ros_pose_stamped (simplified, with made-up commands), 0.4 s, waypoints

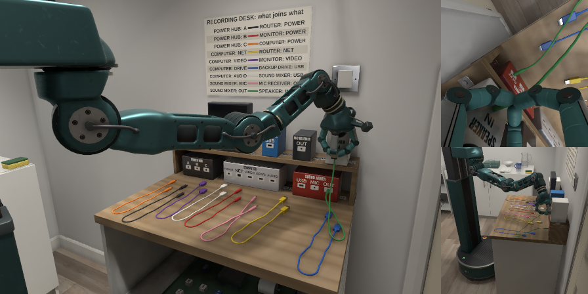R 729 -172 167, 16 5 -99, -72 69 -8, 3, tips 0 -10 138, 6 4 134, -11 6 139. Base. Camera -97 -536 430, 66 70 -26, 72 -69 -2
pose: {position: {x: 0.7295, y: -0.1721, z: 0.1673}, orientation: {x: -0.396, y: 0.914, z: -0.009, w: 0.082}}
gripper: {position: 0.0033}
thumb: {thumb_x: 0.0000, thumb_y: -0.0097, thumb_z: 0.1377}
index: {index_x: 0.0065, index_y: 0.0038, index_z: 0.1337}
middle: {middle_x: -0.0109, middle_y: 0.0063, middle_z: 0.1385}
base: {forward: 0.0000, left: 0.0000, turn_left: 0.000}

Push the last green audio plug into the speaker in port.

pose: {position: {x: 0.7276, y: -0.1706, z: 0.1684}, orientation: {x: -0.397, y: 0.914, z: -0.010, w: 0.087}}
gripper: {position: 0.0000}
thumb: {thumb_x: 0.0000, thumb_y: -0.0024, thumb_z: 0.1323}
index: {index_x: 0.0006, index_y: 0.0001, index_z: 0.1301}
middle: {middle_x: -0.0005, middle_y: -0.0002, middle_z: 0.1296}
base: {forward: 0.0001, left: 0.0000, turn_left: 0.001}
